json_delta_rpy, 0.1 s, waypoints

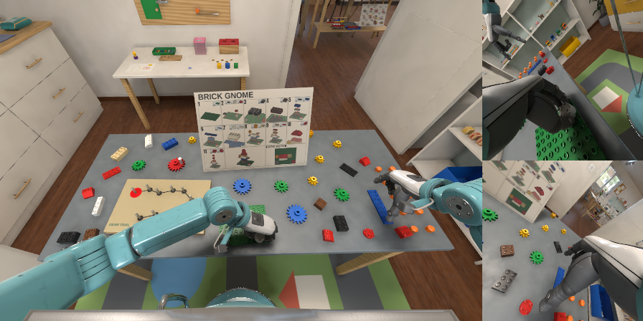R 389 -400 146, 0 0 -100, 99 -15 0, 72, tips 15 -12 123, 16 106 124, 6 43 75. L 322 -57 24, 1 -1 -100, -3 100 -1, 23, tips 15 -27 124, 24 -65 125, 6 -66 125. Base. Head 0 52. Camera 137 0 633, 62 0 -78, 0 -100 0

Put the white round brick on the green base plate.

{"right": {"position": {"x": 1.1, "y": -0.5, "z": -0.2}, "grip": 0.55, "thumb": {"thumb_x": 0.1, "thumb_y": 13.3, "thumb_z": 1.4}, "index": {"index_x": 0.0, "index_y": -13.7, "index_z": 1.5}, "middle": {"middle_x": 0.0, "middle_y": -0.1, "middle_z": -0.2}}, "left": {"position": {"x": -0.1, "y": 0.1, "z": 0.5}, "grip": 0.25, "thumb": {"thumb_x": 0.0, "thumb_y": 1.2, "thumb_z": 0.0}, "index": {"index_x": 0.1, "index_y": -1.2, "index_z": 0.1}, "middle": {"middle_x": 0.0, "middle_y": -1.2, "middle_z": 0.1}}, "base": {"forward": -0.1, "left": 0.5, "turn_left": 0.0}, "head": {"pan": -0.3, "tilt": 0.1}}
